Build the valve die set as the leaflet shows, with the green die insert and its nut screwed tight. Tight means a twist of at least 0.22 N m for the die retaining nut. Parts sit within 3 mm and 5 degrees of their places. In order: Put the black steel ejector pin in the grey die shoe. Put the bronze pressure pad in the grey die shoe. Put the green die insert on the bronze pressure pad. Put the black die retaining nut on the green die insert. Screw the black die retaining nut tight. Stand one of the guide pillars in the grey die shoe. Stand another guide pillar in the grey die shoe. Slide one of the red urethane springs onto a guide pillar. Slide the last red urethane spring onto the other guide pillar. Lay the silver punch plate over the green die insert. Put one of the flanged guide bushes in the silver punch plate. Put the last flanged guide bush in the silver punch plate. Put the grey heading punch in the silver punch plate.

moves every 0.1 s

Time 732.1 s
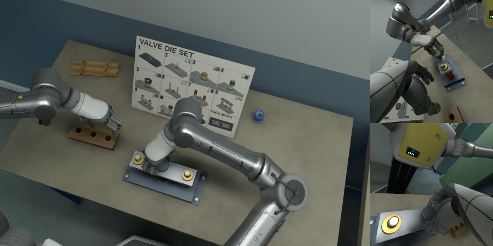C566 R478749324500600500417500445036t514524634i526577635m507576635r489547560e565726295 L432737350500600500401500515059t512487634i525412635m507411636r489457572e330671317

R500505498t500522494
R500509499t500522494
R501509499t500522494
R501507499t500522494i498489497
R500504498t500522494
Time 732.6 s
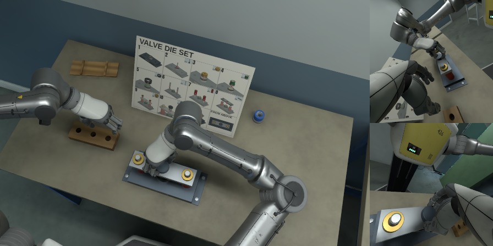C566 R478754324500600499416500445036t514524634i526577635m507576635r489547560e565729294 L432737350500600500401500515059t512487634i525412635m507411636r489457572e330671317

R500503498t500511498i499494499m500495499
Rt500499500i501500500m500499500
Rm500501500
Ri500501500
Rt500500499m500501500
Rt500499500i499502500m500501500
Rt499496500i500505500m500505500
Ri500505500
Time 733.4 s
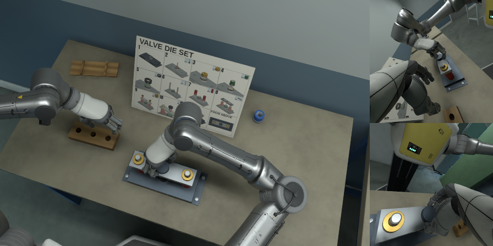C566 R478754323500600499416500445041t514521634i526579635m507579636r489547560e565729294 L432737350500600500401500515059t512487634i525412635m507411636r489457572e330671317

Rt500498500i500502500m500503500r500499502
Rr500498505
R501492497t500498500i500502500m500503500r500499505
R504479495t499494500i500506500m500506500r500499506
R511471487r500499505
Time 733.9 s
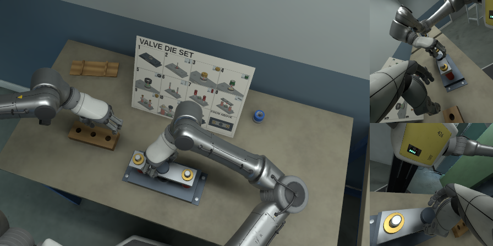C566 R479752323500600499417500445050t513518634i526584635m507584636r489546565e566727294 L432737350500600500401500515059t512487634i525412635m507411636r489457572e330671317

R521470475500501500500r500499505
R529472467r500499504
R533475464r500499502e529482467
R533477464499501500500
R532478464 L500499499
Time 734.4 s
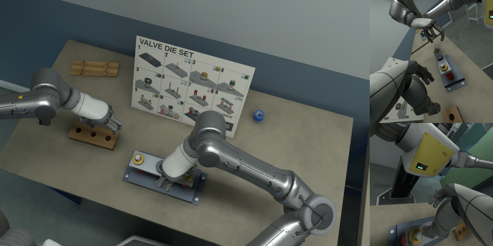C566 R494736307500600501416500446059t512513634i526589635m507589636r489544571e580717279 L432737350500600500401500515059t512487634i525412636m507411636r489457572e330671317

R531480465499501500500
R530482465
R528487469499501500500
R523496475
R515501483
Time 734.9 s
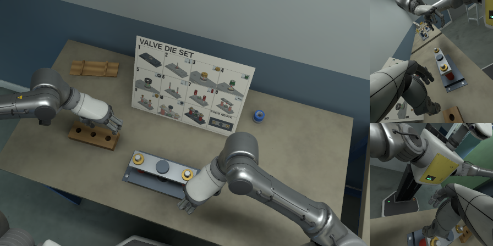C566 R509729290499600501415500448059t512513634i526589635m507589636r489544571e591711257 L432736349500600500401500515059t512487634i525412635m507411636r489457572e330671317

R506501492
hold
R499500499
hold
hold
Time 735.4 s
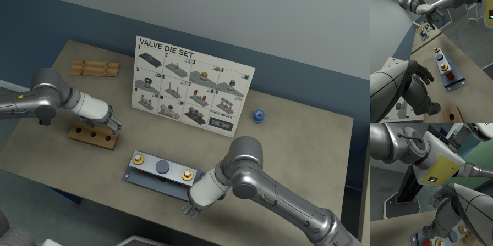C566 R511729288500600500415500448059t512513634i526589635m507589636r489544571e592711254 L432737350500600500401500515059t512487634i525412635m507411636r489457572e330671317

hold
hold
hold
hold
hold
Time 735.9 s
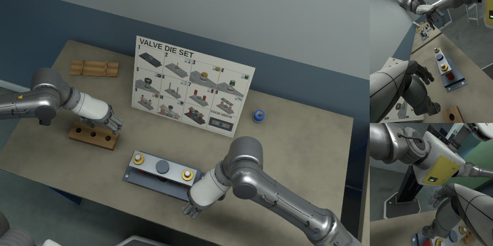C566 R511729288500600500415500448059t512513634i526589635m507589636r489544571e592711254 L432737350500600500401500515059t512487634i525412635m507411636r489457572e330671317

hold
hold
hold
hold
hold
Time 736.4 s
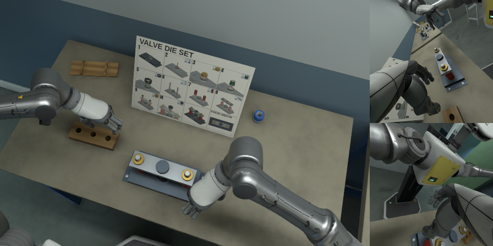C566 R511729288500600500415500448059t512513634i526589635m507589636r489544571e592711254 L432737350500600500401500515059t512487634i525412636m507411636r489457572e330671317

done
